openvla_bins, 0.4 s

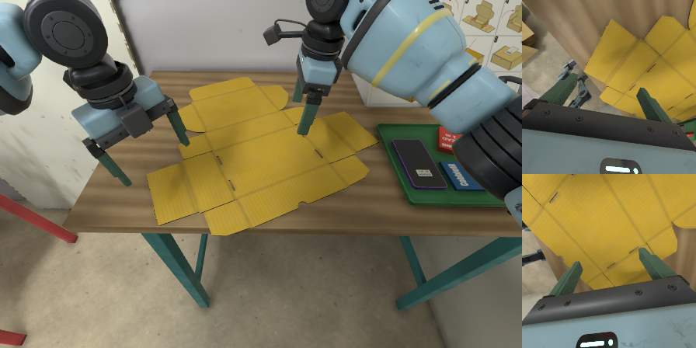R 82 -130 519, -14 64 75, 0 -76 65, 102. L -183 -29 430, 13 64 76, 70 -60 39, 108. Base. Head 0 50. Camera 1251, 0 -64 -77

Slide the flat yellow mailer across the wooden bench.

151 133 150 128 128 128 144 129 141 145 128 128 128 144 128 128 128 128 128
